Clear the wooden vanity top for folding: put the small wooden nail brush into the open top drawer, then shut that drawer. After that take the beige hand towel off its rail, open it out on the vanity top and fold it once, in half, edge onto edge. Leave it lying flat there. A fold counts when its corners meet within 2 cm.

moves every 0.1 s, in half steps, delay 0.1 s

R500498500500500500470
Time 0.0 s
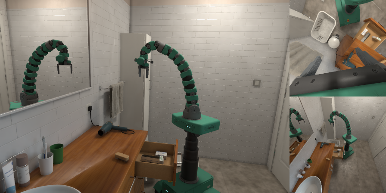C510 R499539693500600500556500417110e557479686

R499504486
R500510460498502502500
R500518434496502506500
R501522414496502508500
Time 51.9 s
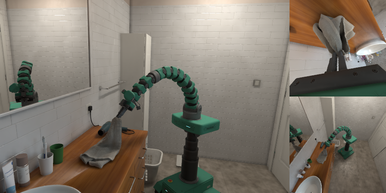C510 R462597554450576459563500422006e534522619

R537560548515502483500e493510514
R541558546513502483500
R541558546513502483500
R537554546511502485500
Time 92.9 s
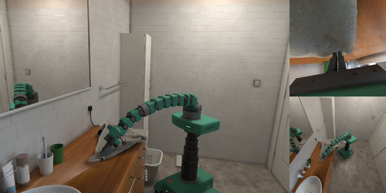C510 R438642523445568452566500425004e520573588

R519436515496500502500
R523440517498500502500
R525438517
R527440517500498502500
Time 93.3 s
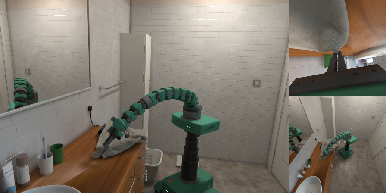C510 R443629526444566450566500425004e524559593

R529432518498498502500
R541432520498500502500
R545426522
R547432521500498500500
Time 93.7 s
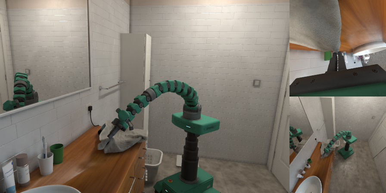C510 R451615530443564449567500426004e529544601

R547430519
R549430521498498500500
R549430523
R547430523e540430528
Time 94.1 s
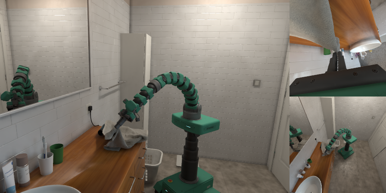C510 R461601535443563447568500426004e536528608

R551432521500498500500e543436526
R549432519500496500500e542442530
R551438517e540448530
R553444515500498498500e540454530
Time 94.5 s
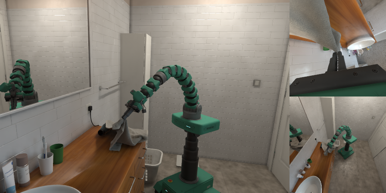C510 R471588539443562447569501427004e543517613

R553450513500498498500e539460524
R549454511502498498500
R553462509502498496500
R554468507502496496500
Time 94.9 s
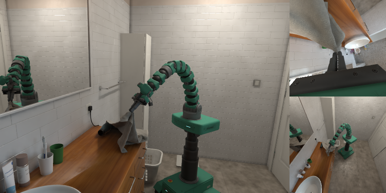C510 R484577543444563446570500428004e555506619

R548470505
R538476504502498498500
R522486503
hold
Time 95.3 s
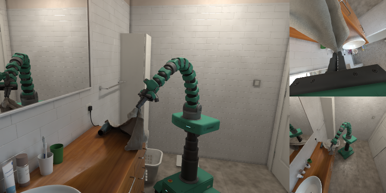C510 R493572544446565446571500430004e561502622

hold
hold
hold
hold
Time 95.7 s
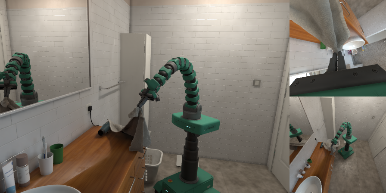C510 R493572544447565446571500430004e561502622

R500494500
hold
hold
hold
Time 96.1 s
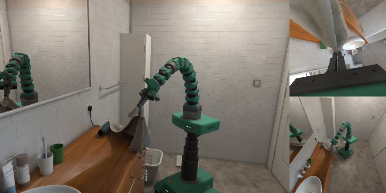C510 R493571544447565446571500430004e560502622

hold
hold
hold
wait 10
R484510495498500502500
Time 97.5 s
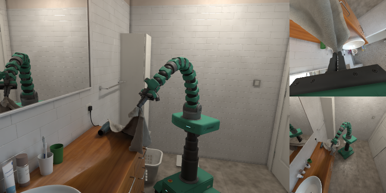C510 R493571544446565446571500430004e560502622

R463522488496500504500
R449534485494500506500
R447536485492502508500
R445536483492502508500
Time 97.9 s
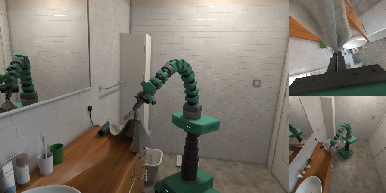C510 R485577541444562444571500429004e555506619

R443538485492502508500
R441540485492500508500
R443540485492500508500
R445540487492502508500
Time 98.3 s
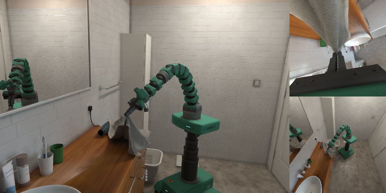C510 R470587537440555442570501429004e545518610

R445540485492502506500
R443538489492502506500
R443540489492502506500
R445542489492502508500
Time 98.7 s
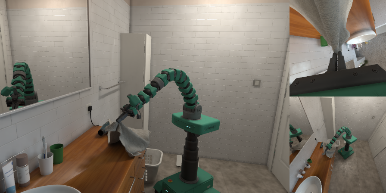C510 R457596533437549440569500427004e537530604

R444542495494504506500
R446542493494504506500
R446540495494504506500
R446546495494504504500
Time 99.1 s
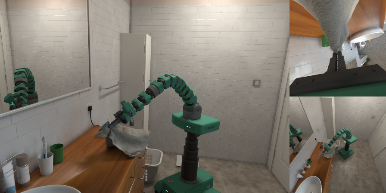C510 R446605532433545441566501425004e532541601

R446542497494502504500
R446544497494502504500
R444546501494504506500
R442548501496506506500
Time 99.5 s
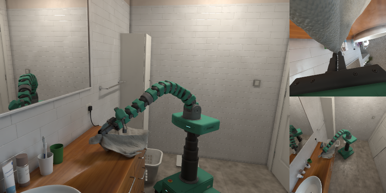C510 R432616530430540441565500424004e518559602

R442544501496506506500
R446550503498506504500
R452544503498506502500
R464544502502504500500
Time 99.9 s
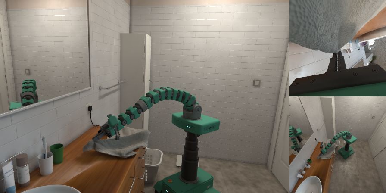C510 R422625529427538442562500422004e512570601

R474536503504502498500
R482534503504502496500
R486526503504502496500
R490534505506502494500
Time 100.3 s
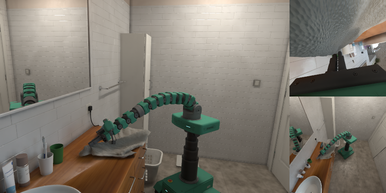C510 R416633529428541444561500421004e508582600

R490530503506502492500
R490526501506502492500
R492528502506502494500
R496516502504502498500
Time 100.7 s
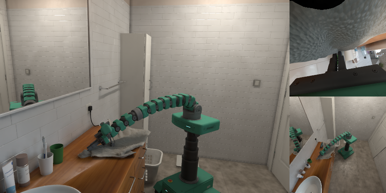C510 R414641529430548447560500420004e506590598

R500500500502502500500
hold
hold
hold
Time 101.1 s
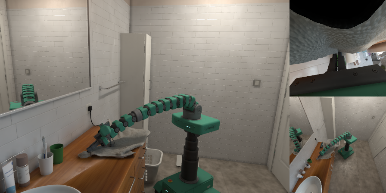C510 R413642529430549449559500419004e506593597

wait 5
R500496502500500500526
hold
hold
R502498500
hold
hold
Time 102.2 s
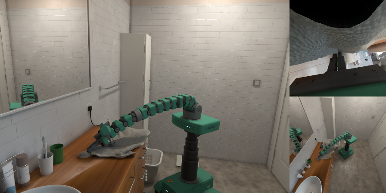C510 R413642530430549448559500420004e506593597

hold
hold
hold
hold
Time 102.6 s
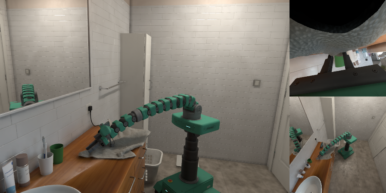C510 R413642529430549449559500420030e506593597

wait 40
R500496500500500500520
hold
hold
hold
R506490504
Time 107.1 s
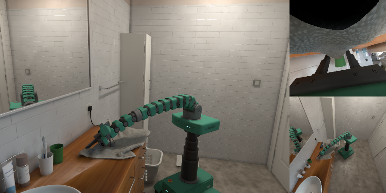C510 R413642529430550449559500420050e506593597

R512472507500498498500
R521450511502498498500
R527442517504498496500
R537444512506496494490
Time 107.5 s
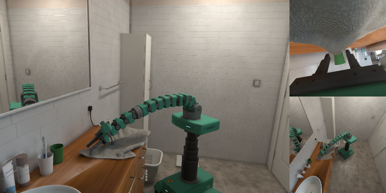C510 R417636531431551448560500420050e508579599

R553454509506492492500
R574466504507486490500e525418519
R594480505511480487500e533422514
R608488500513476485500e539430512
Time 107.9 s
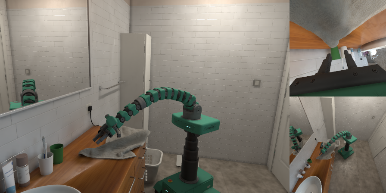C510 R430628533438557446566501425040e514561602

R610492502513476485500e547444513
R612492500513476485500e553456511
R612494500513476485500
R610502498513476485500
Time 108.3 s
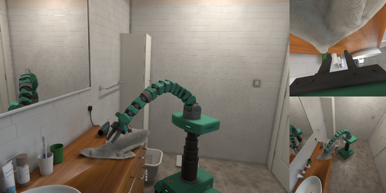C510 R450627534451567444576502435040e523552604

R596510495511478487500
R582524492511480489500
R565532486510484491500
R557536483508486494500
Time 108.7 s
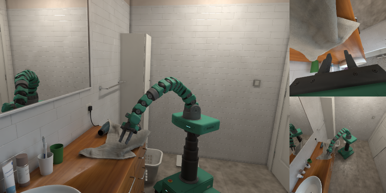C510 R472631534466576445586501449040e534549602

R545536486506488494500
R533526488504492496500
R518512495502496498500
hold
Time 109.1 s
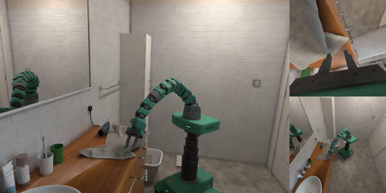C510 R480638531472579446589500455040e536553600

hold
hold
R500498500500498500500
R502502498500496500500
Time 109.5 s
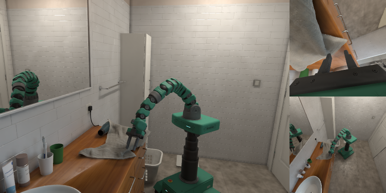C510 R481639531473579446589500455040e535553600

R502506498502496500500
R502508498502494500500
R504510498502494498500
R504510498502494498500
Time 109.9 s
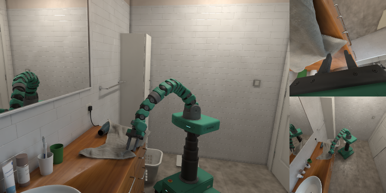C510 R481641530475580446591500459040e533554600

R504508498502494500500
R502506500502496500500
R502506500
R500508500
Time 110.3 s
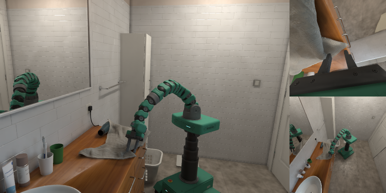C510 R481643530478581446592500462040e532556600

R500508502
R500508502
R500506502
R502508500
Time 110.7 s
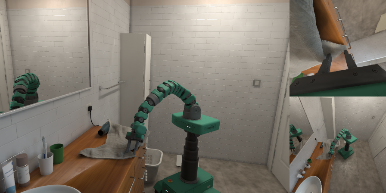C510 R481646530478581446592500462040e531558600

R502508500
R500508500
R500508500
R502510500
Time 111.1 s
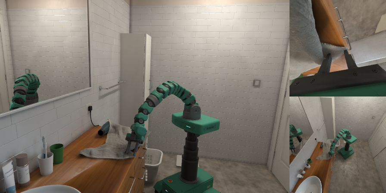C510 R481648530478581446592500462040e530559600

R502496500
hold
hold
hold
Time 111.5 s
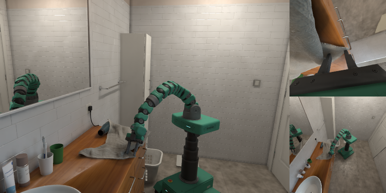C510 R481648530478581446592500462040e530559600

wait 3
R502500502
R502500502500500500490
R500500502
R500502500
hold
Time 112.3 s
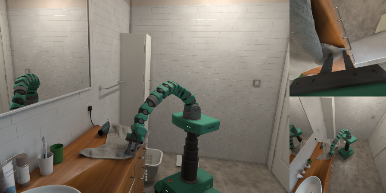C510 R481648530478581446592500462030e530559600

hold
hold
hold
hold
hold
hold
hold
R502502500
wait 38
R502504500500500500490
R502502500
hold
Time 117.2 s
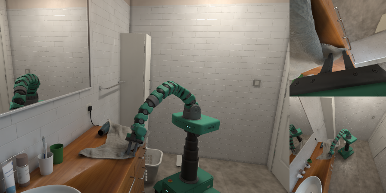C510 R481648530478581446592500462026e530559600

R500502500500500500497
hold
hold
R500502500502500500491
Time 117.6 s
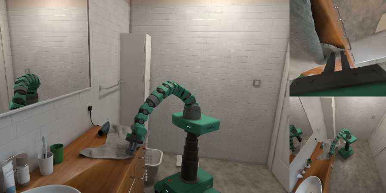C510 R481648530478581446592500462018e531560600

R500502500502500500491
R502502500500500500495
hold
hold
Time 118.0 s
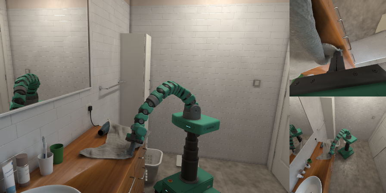C510 R481648530477581446592500462000e531559600

hold
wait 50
R500494502502504498540
R498490504502510498500
R498488504502512498500
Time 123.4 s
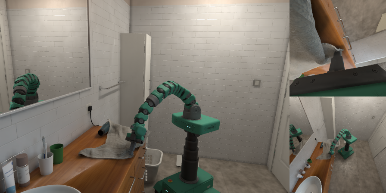C510 R481647530476582447591499459000e531558599

R498482504502512498500
R498482506504512498500
R498484506502512498500
R498486506502510498500
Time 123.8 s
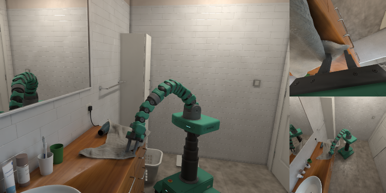C510 R480644531473583450587498450040e533554597

R500486506502510498500
R500490504
hold
R502498500
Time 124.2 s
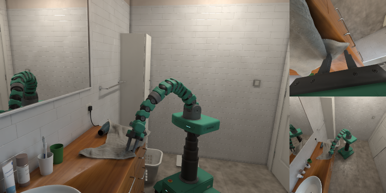C510 R480642531472583452585498447040e534552596

hold
hold
R500498500502506500508
R500498498504510498500
R502498498506512498500
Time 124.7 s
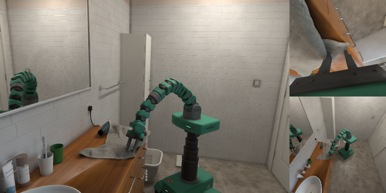C510 R480643531471584454583498444047e534552594

R500498500506514500500
R502498498504514500500
R502498498504514498500
R500498500506514498500
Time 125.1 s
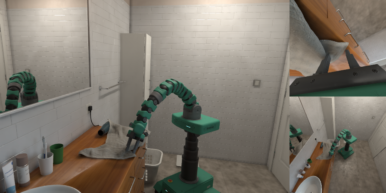C510 R481643530468586460577499436048e536552592

R500498498506514498500
R502498498504512498500
R502496498504512500500
R502496498504514500500
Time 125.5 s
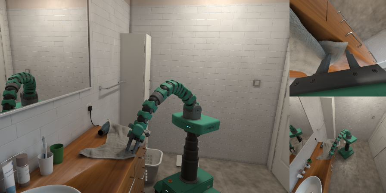C510 R481643530466588467570500429048e537552589

R502498498504514498500
R500500500506514498500
R502500500506514498500
R502498498504512498500
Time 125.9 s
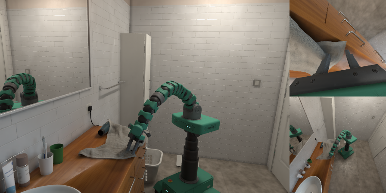C510 R481643530464590474562502421048e537554587

R502498498504512498500
R502498500506514498500
R502496498504514500500
R502496498504512500500
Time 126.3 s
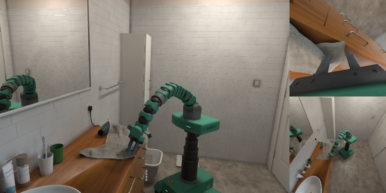C510 R481643529463591481554504416048e537556584

R502498498504510498500
R500498500502508498500
hold
hold
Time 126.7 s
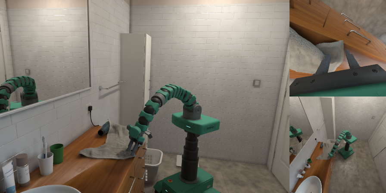C510 R481643529463592485548505412048e537557583

hold
R500500500
R500504498
R500508496
R502506498
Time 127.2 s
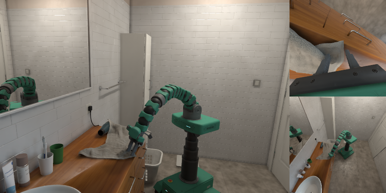C510 R481644528463592485548505412048e537558583

R502504500
R500504500
R500506500
R500506500
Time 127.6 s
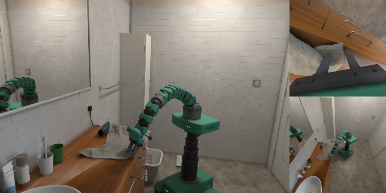C510 R481647528463592485548505412048e536560582

R502506502
R502508502
R502506502
R500496500
